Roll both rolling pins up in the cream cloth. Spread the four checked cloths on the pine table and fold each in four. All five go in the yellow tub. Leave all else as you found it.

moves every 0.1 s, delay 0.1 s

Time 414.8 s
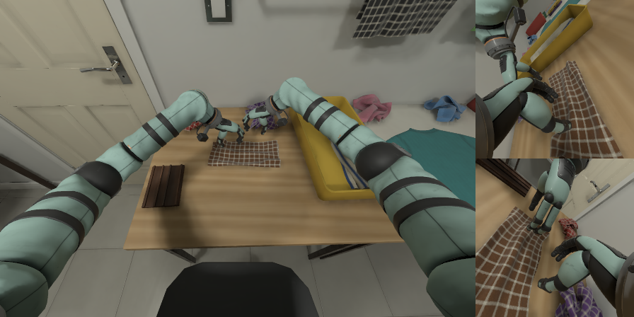C553 R514620369500600500407500535048t512509604i518569605m503569605e572576300 L493620353499600500404499473048t512491604i518431605m503431605e422586296 E500546

R484513498500485500500 L517513495500517500500
R485513497501487500500 L514514495500515500500
R489513496501490500500 L511514495500512500500
R493513496500493500500 L508513496501508500500
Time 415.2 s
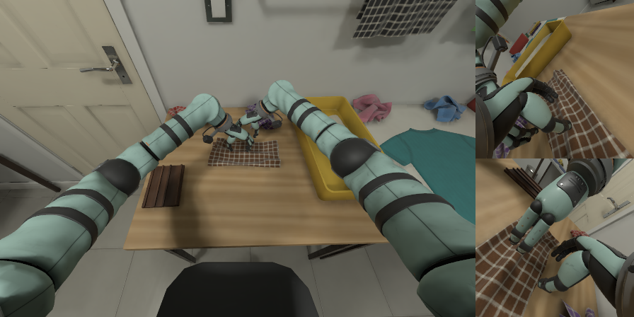C554 R507626369500600500401500512048t512509604i518569605m503569605e558575302 L501626351499600500400499499048t512491604i518431605m503431605e431586297 E500546

R497512496 L504512496501504500500
R499511495 L501511497500501500500
R500508495 L499509498
R501505496 L499506498
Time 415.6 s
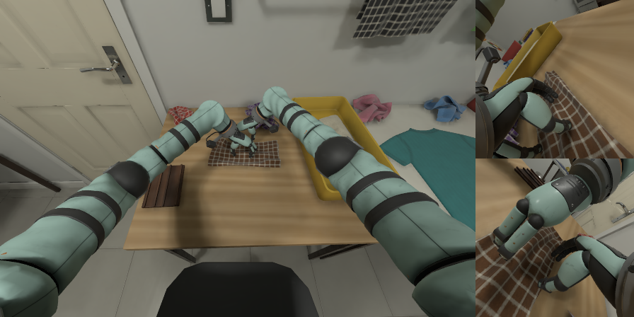C553 R505633368500600500400500506048t512509604i518569605m503569605e551575302 L503632350500600500400500507048t512491604i518431605m503431605e435588297 E500546

L500502498
R500498497
hold
hold
